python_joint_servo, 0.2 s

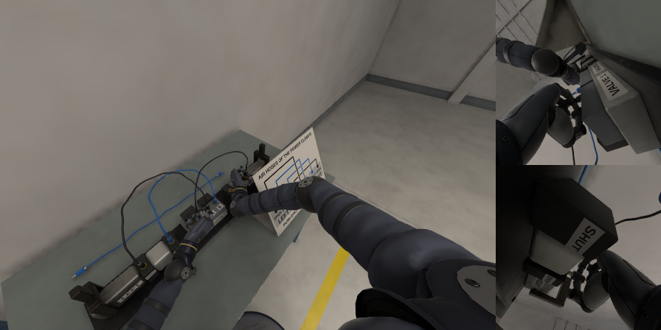R joints 59 10 -119 53 -21 -74 50, 691 -179 114, 61 -79 -9, 79 61 5, 2, tips 19 34 106, 20 58 108, 7 45 63, -10 43 56, -22 41 51. L joints -1 15 -34 89 -139 -12 68, 539 66 113, 98 16 -7, -17 98 -8, 2, tips 18 -34 106, 19 -57 108, 7 -45 63, -11 -43 56, -22 -41 51. Torso joints 882. Base. Camera 126 -21 746, 68 -19 -71, -27 -96 0
right.servo_j([1.037, 0.166, -2.069, 0.928, -0.361, -1.293, 0.872])
right.gripper.move(0.002)
right.move_thumb(0.019, 0.034, 0.106)
right.move_index(0.020, 0.058, 0.108)
right.move_middle(0.007, 0.045, 0.063)
right.move_ring(-0.010, 0.043, 0.056)
right.move_little(-0.022, 0.041, 0.051)
left.servo_j([-0.026, 0.264, -0.598, 1.553, -2.428, -0.202, 1.184])
left.gripper.move(0.002)
left.move_thumb(0.018, -0.034, 0.106)
left.move_index(0.019, -0.057, 0.108)
left.move_middle(0.007, -0.045, 0.063)
left.move_ring(-0.011, -0.043, 0.056)
left.move_little(-0.022, -0.041, 0.051)
torso.move(0.882)
base.move(0.000, 0.000, 0.000)

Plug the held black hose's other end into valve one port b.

right.servo_j([1.034, 0.164, -2.069, 0.922, -0.360, -1.289, 0.875])
right.gripper.move(0.000)
right.move_thumb(0.022, 0.050, 0.096)
right.move_index(0.021, 0.044, 0.100)
right.move_ring(-0.010, 0.044, 0.055)
left.servo_j([-0.023, 0.264, -0.600, 1.548, -2.427, -0.203, 1.186])
left.gripper.move(0.000)
left.move_thumb(0.021, -0.051, 0.097)
left.move_index(0.022, -0.041, 0.098)
left.move_ring(-0.011, -0.044, 0.056)
left.move_little(-0.022, -0.041, 0.052)
